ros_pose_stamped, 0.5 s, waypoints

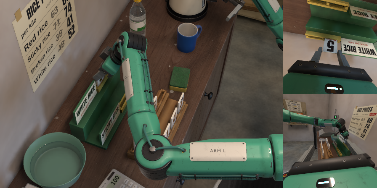R 444 -255 309, 32 95 -7, 92 -29 28, 110. L 753 25 168, 56 -3 -83, 6 100 1, 53. Camera 306 908 1316, 20 -58 -79, -95 -33 0
right_pose: {position: {x: 0.4441, y: -0.2553, z: 0.3090}, orientation: {x: -0.528, y: -0.506, z: -0.604, w: 0.317}}
right_gripper: {position: 0.1100}
left_pose: {position: {x: 0.7527, y: 0.0246, z: 0.1685}, orientation: {x: 0.031, y: 0.955, z: -0.005, w: 0.295}}
left_gripper: {position: 0.0528}

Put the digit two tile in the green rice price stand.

right_pose: {position: {x: 0.4440, y: -0.2554, z: 0.3091}, orientation: {x: -0.528, y: -0.506, z: -0.604, w: 0.317}}
left_pose: {position: {x: 0.7173, y: 0.0411, z: 0.1899}, orientation: {x: 0.031, y: 0.955, z: -0.005, w: 0.295}}
left_gripper: {position: 0.0569}
